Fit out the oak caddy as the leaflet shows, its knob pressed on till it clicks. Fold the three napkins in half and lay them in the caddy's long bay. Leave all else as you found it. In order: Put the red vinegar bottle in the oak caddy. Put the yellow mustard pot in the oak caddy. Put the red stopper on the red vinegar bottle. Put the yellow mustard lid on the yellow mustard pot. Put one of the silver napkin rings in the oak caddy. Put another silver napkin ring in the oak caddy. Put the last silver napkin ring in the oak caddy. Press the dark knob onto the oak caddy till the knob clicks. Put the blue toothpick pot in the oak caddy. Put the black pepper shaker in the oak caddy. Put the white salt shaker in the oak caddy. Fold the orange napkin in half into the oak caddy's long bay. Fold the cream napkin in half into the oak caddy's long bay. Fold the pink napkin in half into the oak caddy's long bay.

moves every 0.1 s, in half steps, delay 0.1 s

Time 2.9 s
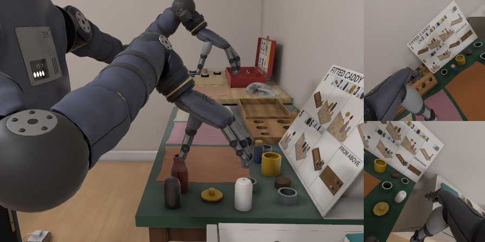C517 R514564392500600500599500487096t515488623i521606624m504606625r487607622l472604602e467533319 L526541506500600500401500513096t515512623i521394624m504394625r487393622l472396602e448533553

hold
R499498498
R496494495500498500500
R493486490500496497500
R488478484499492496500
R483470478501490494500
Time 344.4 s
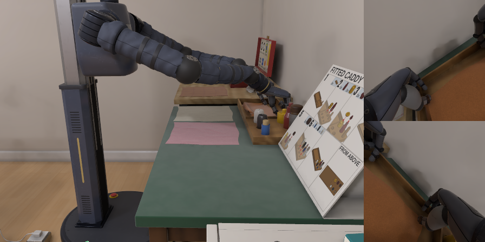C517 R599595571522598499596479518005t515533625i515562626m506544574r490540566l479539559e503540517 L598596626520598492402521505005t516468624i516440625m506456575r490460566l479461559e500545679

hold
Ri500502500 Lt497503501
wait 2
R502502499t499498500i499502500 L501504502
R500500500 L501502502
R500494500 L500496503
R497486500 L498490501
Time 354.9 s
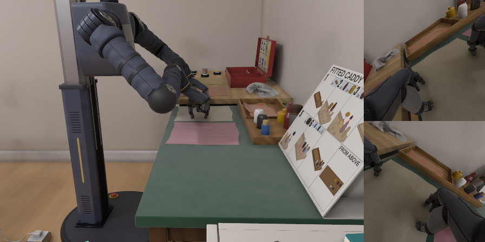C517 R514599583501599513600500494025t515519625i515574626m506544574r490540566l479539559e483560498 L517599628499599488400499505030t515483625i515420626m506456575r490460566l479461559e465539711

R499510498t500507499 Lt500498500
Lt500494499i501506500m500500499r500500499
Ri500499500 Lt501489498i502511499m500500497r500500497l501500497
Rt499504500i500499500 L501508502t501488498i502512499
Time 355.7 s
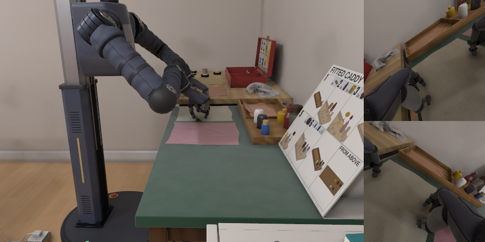C517 R514599583501599513600500494019t515525625i515574626m506544574r490540566l479539559e483560498 L517599628499599488400500505012t516469623i516428625m506456570r490460561l479461555e465539711

R502500499500500500500t499506500 L500500500500500500500t499502502i499497501m500500505r500500505l499500505
Rt500507500
Rt500506500 Lt500502502m500500505
Rt500506499 Lt500498500i500497500
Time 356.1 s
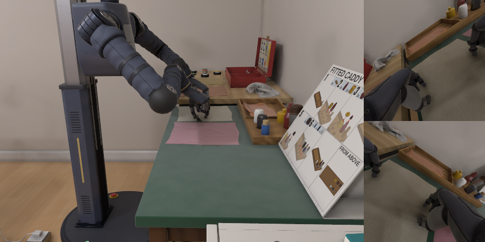C517 R514599583500599513600500494014t515529625i515574626m506544574r490540566l479539559e483560498 L517599628500599488400500505012t515469624i515428626m506456573r490460565l478461559e465539711

Rt500507499 Lt500496500
R501502502t500506499
Rt500504500 Lt500496500
Rt500503500 Lt500495500
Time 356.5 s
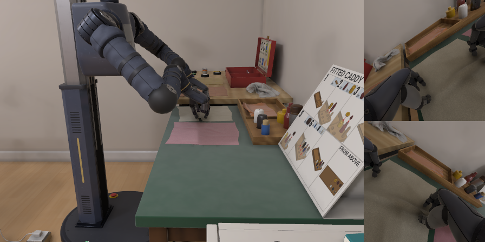C517 R514599583501599513600500494007t515536624i515573626m506544574r490540566l479539559e483560498 L517599628499599488400500505011t515467625i515426625m506456574r490460566l478461560e465539711

Rt500503500
Rt500504500 Lt500494499
Rt500504500 L503504500t500497499i500501500
Rt500505500 Lt500493497i500505499m500500499r500500499l501500499
Rt500507499 Lt500499499i500502500m500500501r499500500l501500500
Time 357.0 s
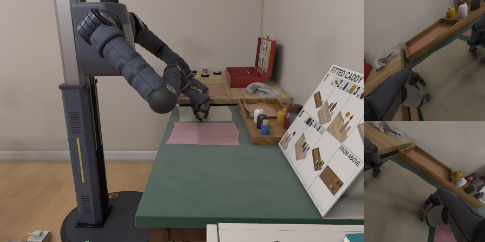C517 R514599583501599513600500494004t515539625i515573626m506544574r490540566l479539559e483560498 L517599628499599488400500505009t515465625i515426625m506456574r490460566l478461560e465539711

R502502499t500507499 Lt500501500i500504500
Lt500505501m500500501r500500501
Rt500503500 Li500504501
Rt500501499i500496500 Li500504500
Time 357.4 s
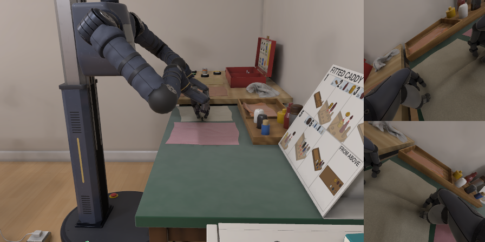C517 R514599583501599513600500494000t515545625i515573626m506544574r490540566l479539559e483560498 L517599628500599488400500505006t515464624i515430625m506457575r490460566l479461560e465539711

Rt501505497i501492498m500500498r500500498l500500498 Li500505500
Rt501512495i501485497m500500497r500500497l501500497 Li500507499
R500502500t502519493i503479495m500500497 Lt500501500
R500504500t503523490i504477492m500500497r500500497l501501497 Li501507499
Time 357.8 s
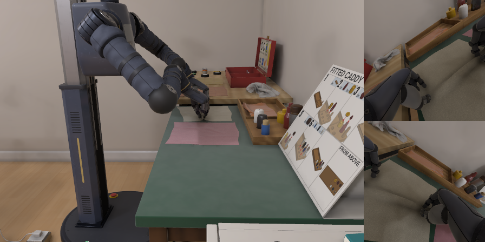C517 R514599583501599513600500494000t515551622i515565624m506544571r490540564l479539557e483560498 L518599628500599488400500505007t515466624i515433626m506457575r490460566l479461560e465539711

R498506501t503523489i504477491m500500497r500500497 Li501506500
Ri503476491m500500497l500500498
Rt502523488i502474490m500500497r500500497l500500498 Lt500502500i500506500
Rm500500497l500500498 Lt500501500i501508499
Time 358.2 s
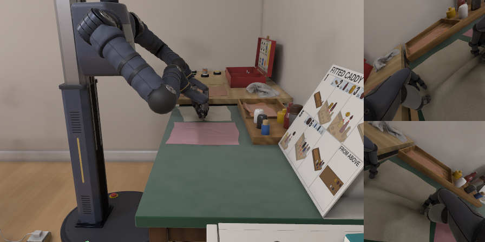C517 R514599583501599513600500494000t516552623i516566625m506544569r490540561l479540555e483560498 L517599628500599488400500505006t515467624i515437626m506457575r490460566l479461560e465539711

Rt503524488m500500497r500501497l500501498 Li501507499
Rm500500497l500501498 Lt500496499i501507498m500500499r500500499l500500499
Rm500500497r500501498 Lt501491498i502510497m500500497r500500497l500500498
Rm500500497l500501499 Lt501490497i502511496l500500497
